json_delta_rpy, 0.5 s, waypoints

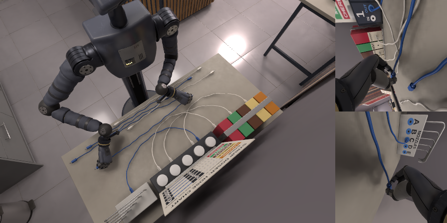R 424 -446 908, 8 -81 -58, 99 13 -6, 4, tips 16 34 124, 15 61 125, 7 45 63, -11 42 56, -22 41 51. L 332 230 908, -12 80 -59, -99 -11 5, 4, tips 16 -33 124, 15 -60 126, 7 -45 64, -10 -43 57, -21 -41 52. Base. Camera 718 -151 1937, -34 18 -92, 52 85 -2

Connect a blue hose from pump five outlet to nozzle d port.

{"right": {"position": {"x": 1.4, "y": 0.8, "z": 16.1}, "rotation": {"roll": 0.0, "pitch": 0.0, "yaw": 0.2}, "grip": 0.00, "thumb": {"thumb_x": -0.6, "thumb_y": 7.6, "thumb_z": -2.3}, "index": {"index_x": 1.1, "index_y": -7.6, "index_z": -2.1}, "middle": {"middle_x": -0.1, "middle_y": -0.5, "middle_z": 0.4}, "ring": {"ring_x": 0.3, "ring_y": -0.2, "ring_z": 0.2}, "little": {"little_x": 0.4, "little_y": 0.0, "little_z": -0.1}}, "left": {"position": {"x": 5.1, "y": -3.6, "z": 17.3}, "rotation": {"roll": 0.0, "pitch": 0.0, "yaw": -1.3}, "grip": 0.00, "thumb": {"thumb_x": -1.0, "thumb_y": -6.5, "thumb_z": -2.0}, "index": {"index_x": 1.0, "index_y": 6.0, "index_z": -2.0}, "middle": {"middle_x": 0.0, "middle_y": 0.0, "middle_z": 0.9}, "ring": {"ring_x": 0.0, "ring_y": 0.8, "ring_z": 0.3}, "little": {"little_x": 0.5, "little_y": 0.5, "little_z": 0.4}}}
